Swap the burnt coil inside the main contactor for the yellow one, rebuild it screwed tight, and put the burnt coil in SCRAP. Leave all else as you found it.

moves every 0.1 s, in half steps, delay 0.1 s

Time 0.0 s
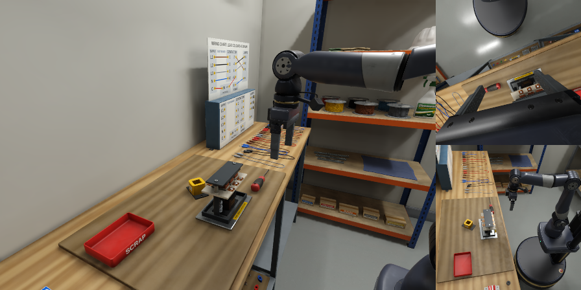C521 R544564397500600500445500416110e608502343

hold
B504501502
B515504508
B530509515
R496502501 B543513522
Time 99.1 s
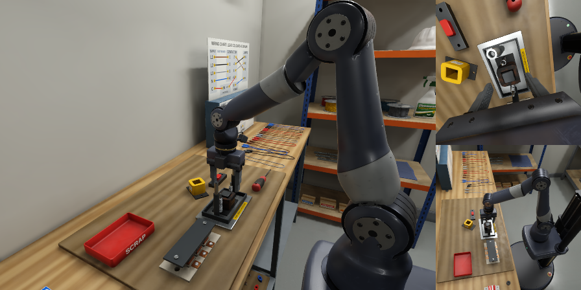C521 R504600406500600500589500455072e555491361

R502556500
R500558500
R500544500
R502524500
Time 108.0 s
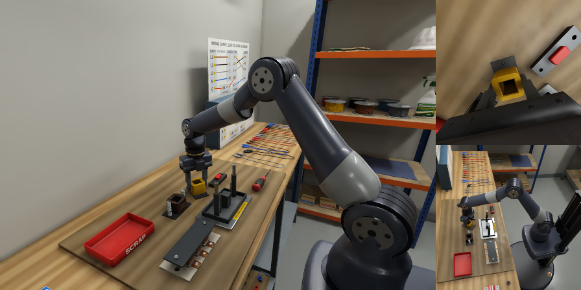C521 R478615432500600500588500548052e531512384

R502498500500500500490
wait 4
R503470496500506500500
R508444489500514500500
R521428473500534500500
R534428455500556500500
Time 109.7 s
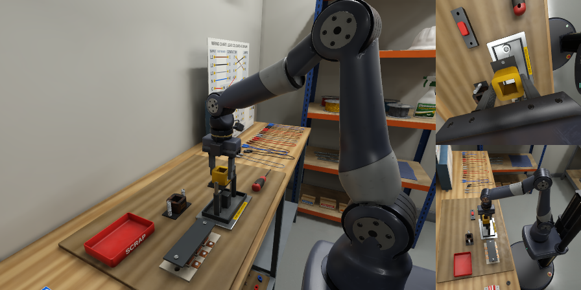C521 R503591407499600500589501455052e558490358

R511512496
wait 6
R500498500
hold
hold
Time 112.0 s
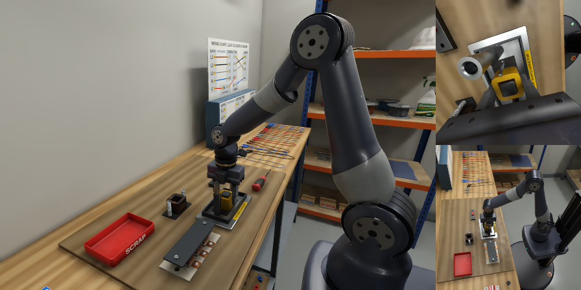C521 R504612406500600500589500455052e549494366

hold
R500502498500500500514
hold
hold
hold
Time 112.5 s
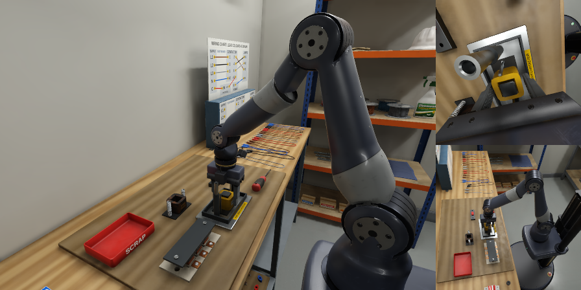C521 R504613406500600500589500455066e549494366

hold
hold
R502474500
R502446502
R497428504
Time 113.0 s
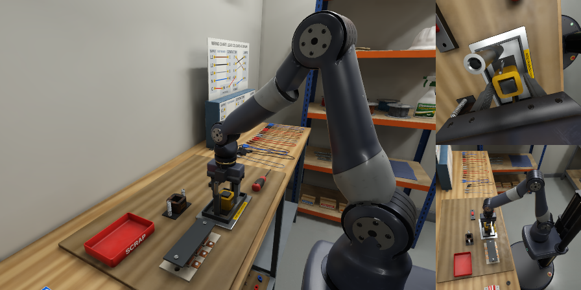C521 R504607406500600500589500455066e552493364

R489426504
R465448516
R438476528500500500464
R410502529
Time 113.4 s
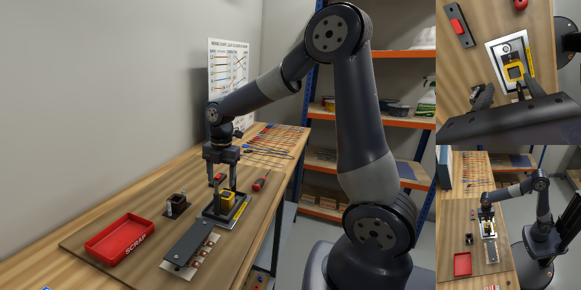C521 R496596410500600500589500455064e551493363

R393518523
R392526514
R403526508
R430520505
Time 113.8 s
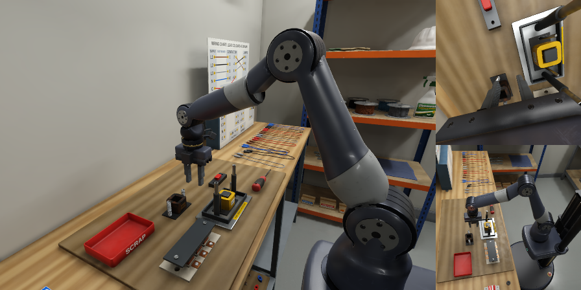C521 R473601413500600500589500455029e535503371

R459512503
R484504501
R496500499
hold
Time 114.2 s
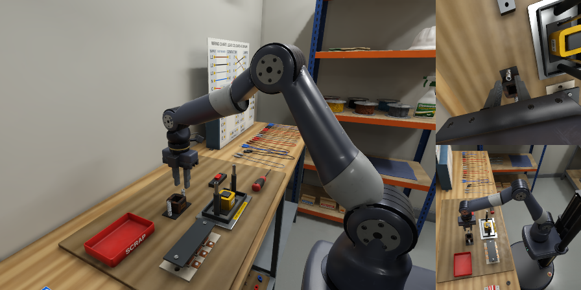C521 R467602414500600500589500455030e531506372

hold
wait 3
R502514500
R502530500
R504532501498498500500
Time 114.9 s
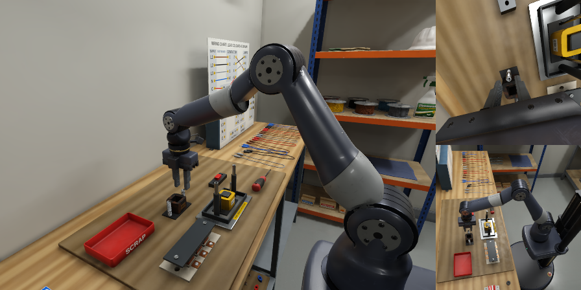C521 R467606414500600500589500455030e530507373

R502522500
R502512500
hold
hold
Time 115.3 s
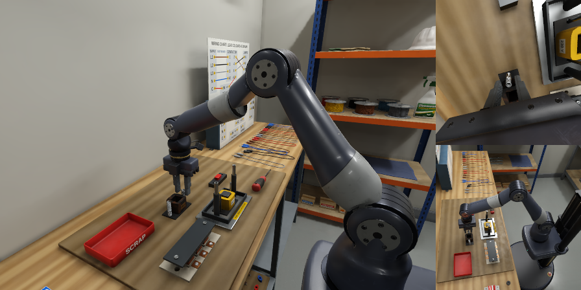C521 R467609414500600499590500456030e529508374

R502498500500500500480
hold
hold
hold
hold
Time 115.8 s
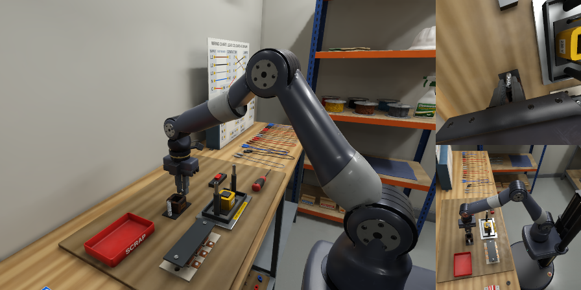C521 R467609414500600499590500456013e529508374

hold
R502498498502500500497
R502498498502500500497
R502498498500500500497
R502498500500500500497
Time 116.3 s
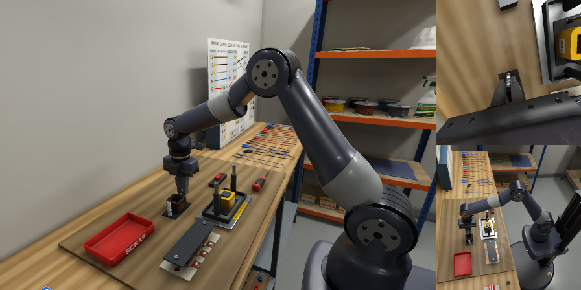C521 R467609414500600500590500456012e529508373

R502498500500500500497
R502498500500500500497
R502498500500500502497
R502498500500500502497
R502498498500500500497
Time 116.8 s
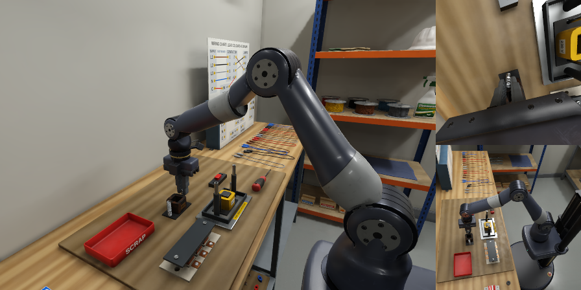C521 R467609414499600500590501456012e529508373

R502500498500500500497
R500496498500500500497
R502474500500500500497
R502450500500500500497
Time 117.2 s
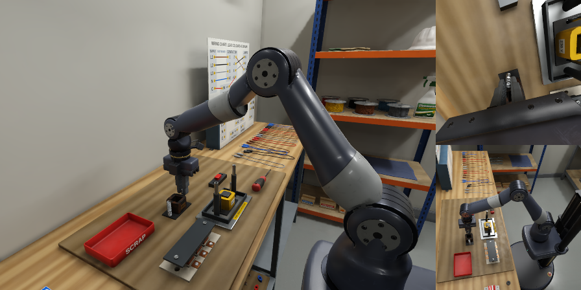C521 R467607414500600500590500456012e529507373

R502430500500500500497
R504418499500500500497
R514424498500500500497
R530440501500500500497
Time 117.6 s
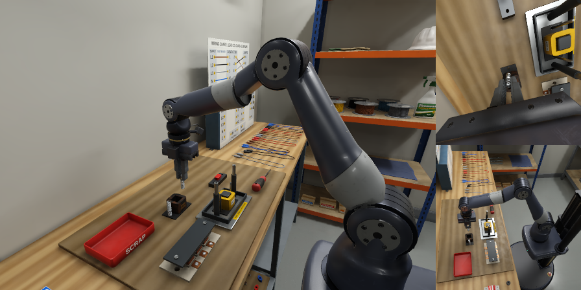C521 R468591414500600500590500456012e535502370

R559466502500500500497
R587488502500500500497
R607498502500502500497
R617502501498502500497
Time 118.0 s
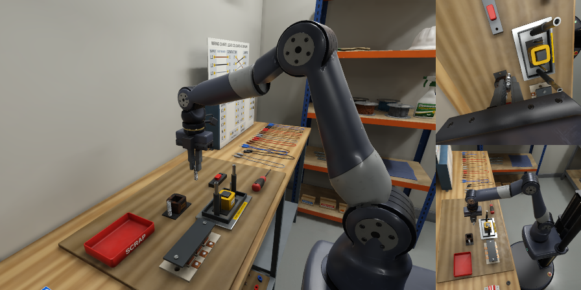C521 R482587414499600500590501456012e543497367

R609502502500500500497
R595502502500500498497
R571502502500500498497
R544500501500500498505
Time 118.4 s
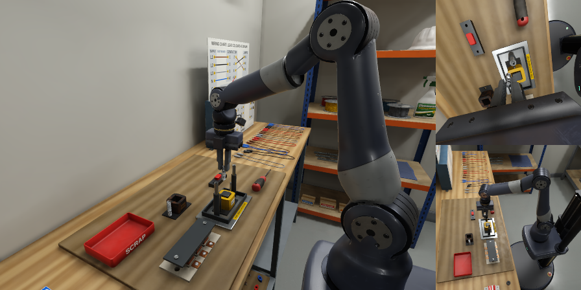C521 R506588415499600500589500455012e558490361

R518500499
R504500499500500500500
hold
hold
hold
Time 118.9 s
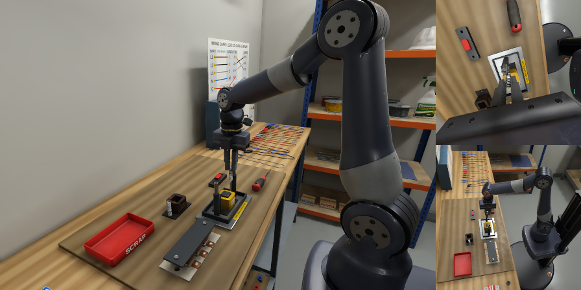C521 R508588415500600500589500455012e559490360

R500508500
R500518500
R500524500
R502530498
R502540500
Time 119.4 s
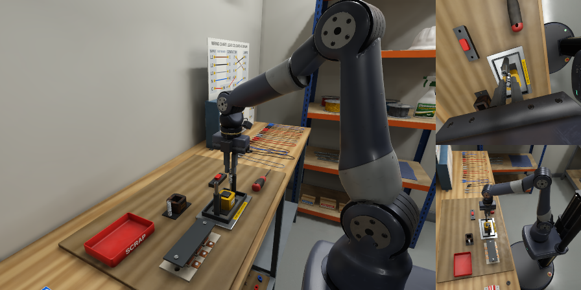C521 R508592415500600500589500455012e558491362

R502550500
R500552500
R500546500
R502532498
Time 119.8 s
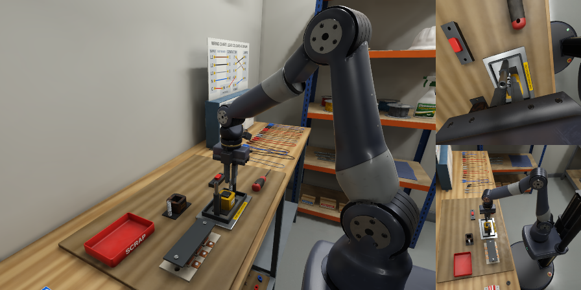C521 R508603415500600500589500455012e554493367

R502520498
R500510500
R500502500
hold
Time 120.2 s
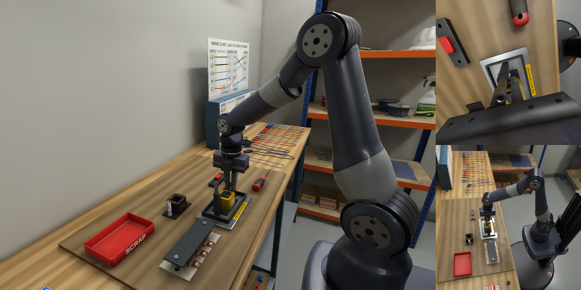C521 R508607415500600500589500455012e553494368

hold
R500500500500500500514
hold
hold
hold
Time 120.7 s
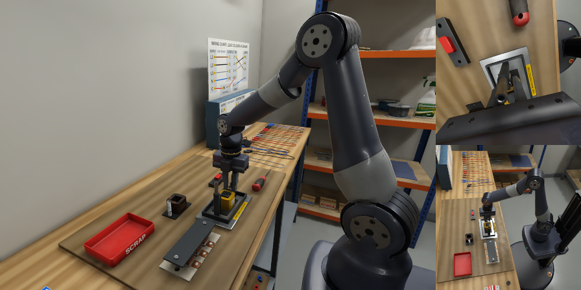C521 R508607415500600500589500455026e553494368

hold
hold
R502470500
R498442498
R481442491
